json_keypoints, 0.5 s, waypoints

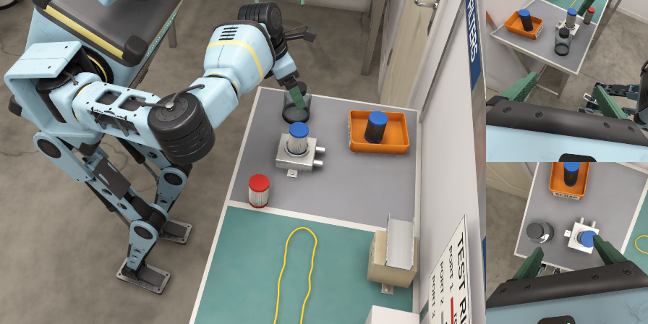R 490 -18 168, 35 13 -93, 58 -81 11, 96. L 374 286 180, 28 -71 -65, -94 -35 -1, 110. Camera 673 -922 1028, -20 60 -77, 95 32 0
{"right": {"points": [448.4, -32.9, 279.1, 456.7, 29.2, 161.5, 523.8, -64.5, 173.9]}, "left": {"points": [341.0, 371.8, 257.1, 313.1, 263.5, 178.8, 434.9, 308.9, 180.6]}}

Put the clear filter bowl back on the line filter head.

{"right": {"points": [478.5, 57.5, 282.3, 446.7, 99.9, 160.0, 530.5, 20.1, 165.4]}, "left": {"points": [340.8, 371.9, 257.3, 312.9, 263.6, 179.1, 434.7, 309.0, 180.8]}}
